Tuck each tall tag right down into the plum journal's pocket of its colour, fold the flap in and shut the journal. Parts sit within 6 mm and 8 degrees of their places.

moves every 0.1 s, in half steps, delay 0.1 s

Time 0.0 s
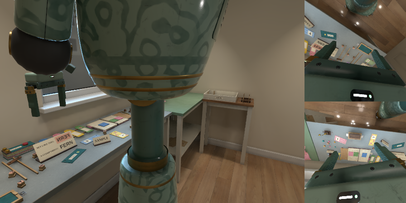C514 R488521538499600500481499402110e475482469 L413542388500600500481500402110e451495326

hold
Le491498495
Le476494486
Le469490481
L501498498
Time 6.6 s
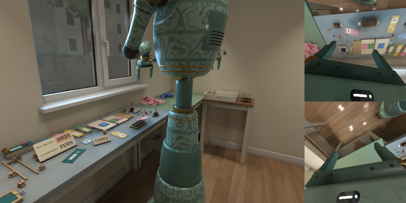C514 R645522636499600500426499433110e593482589 L486532567493599512426503433110e471488491

L434428506512494508500e392412507
L428432490508492506500e392400499
L427438474502488504500e402394491
L425440462498484504500e412390483
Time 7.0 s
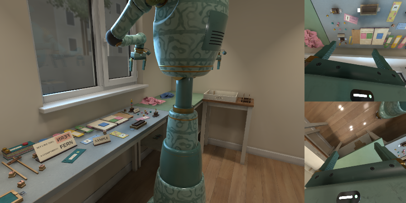C514 R645521636499600500426499433110e593482589 L472517568487597519429504430110e449470493

L429444454496478502500e427392476
L436452448494476500500e441402468
L446460448494478498500e455414467
L455466455496480498500e465428467
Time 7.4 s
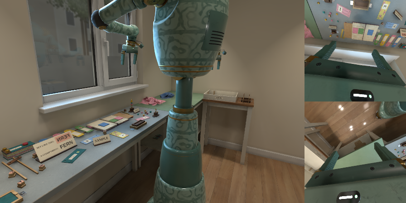C514 R645521636499600500426499433110e593482589 L459508560483597515439501421110e433448488

L469474465496482498500e479448477
L481484477496488498500e488466488
L492492490
hold
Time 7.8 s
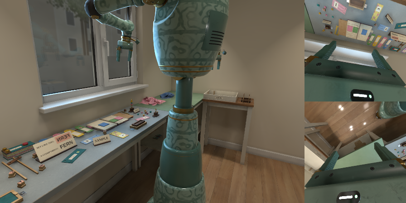C514 R645521636499600500426499433110e593482589 L451502552483598510450500414110e428437482

hold
hold
L500502500
R500504500 L500506500
R500512500e490504508 L500510500e500510500
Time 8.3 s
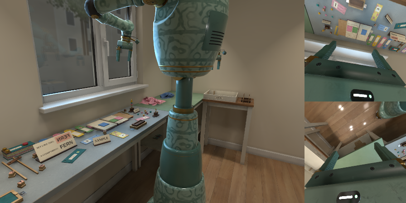C514 R645521636499600500426499433110e593482589 L451502552483598510449500414110e428436482

R500518498e486510512 L500516498e498516500
R500524498e488518512 L500524498e498522500
R500530500e492524510 L500530500e500528502
R500536500e492532508 L500536500e500534502
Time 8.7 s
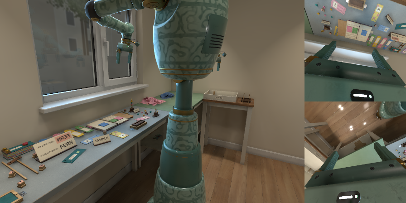C514 R645526636499600500426499433110e591484591 L451507552483598510450500414110e427439482

R500542500e492536508 L500542500e500540502
R500548498e492540506 L500548498e500544500
R500554498e494540504 L500554500e500546500
R500550500e494538504 L500550500e500544502
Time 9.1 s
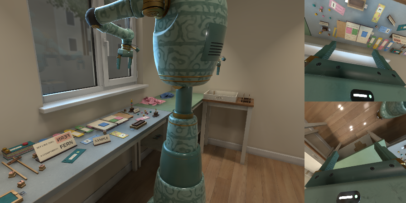C514 R645536636499600500426499433110e590492592 L451517552483598510449500414110e427448483

R500542500e496538504 L500542500e498540500
R500540498e496538504 L500538498e498540500
R500540498e496538504 L500538498e498538500
R500540500e496538506 L500542498e498540502
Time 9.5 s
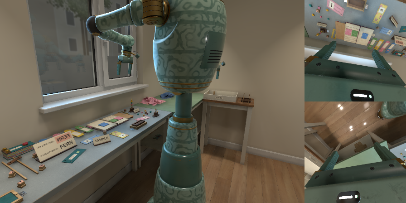C514 R645545636499600500426499433110e589500593 L451526552483598510449500414110e427457483

R500542500e496540506 L500542500e498542502
R500544500e496540506 L500544500e498542502
R500540500e496540504 L502542500e498540502
R500538498e496538504 L502540498e498540502
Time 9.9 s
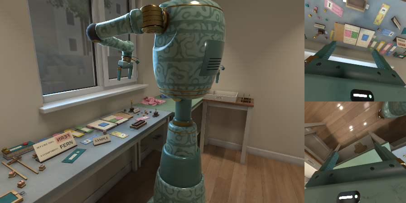C514 R645555636499600500426499433110e588508594 L451535552483598510449500414110e427466483

R500538498e496538504 L500538498e498538502
R500538498e496538506 L500538498e496538502
R500542500e498540506 L500544500e496542502
R500544500e498540506 L500544500e496544502
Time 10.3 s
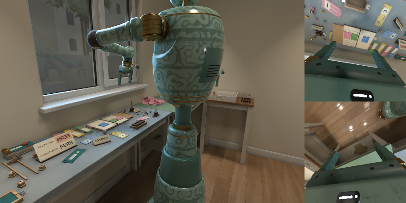C514 R645563636499600500426499433110e587517595 L451544552483598510449500414110e426474484

R500542500e498540506 L500540500e496542502
R500538500e496540506 L500538500e496540502
R502538498e498540506 L500538500e496540502
R500540498e496540506 L500540500e496540504
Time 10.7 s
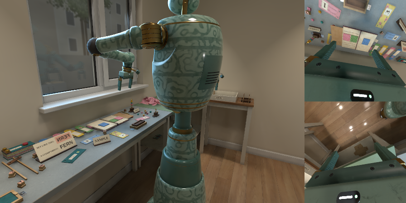C514 R645572636499600500426500433110e586525596 L451553552483598510450500414110e426483484

R500540500e496540506 L500540500e496540504
R500542500e496540506 L500544498e496542504
R500544498e496542506 L500544498e494542504
R500540500e496542506 L500540500e494540504
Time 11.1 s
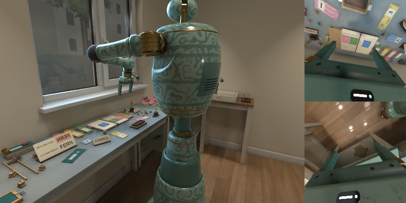C514 R645581636499600500426499433110e585534597 L451562552483598510449500414110e425492485

R500542500e496542506 L500542500e494542504
R500540500e496540508 L500540498e494542504
R500542498e496542508 L502542498e494542504
R500542498e496542508 L500544500e494542506
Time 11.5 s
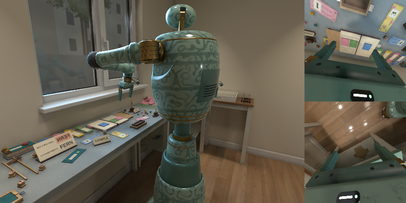C514 R645590636499600500426499433110e584543598 L451571552483598510449500414110e423500485

R502538500e496540508 L500540500e494540506
R502538500e496540508 L500538500e492540504
R500542498e496542508 L500542498e492542506
R500542498498500500500e496542508 L500542498e492542506
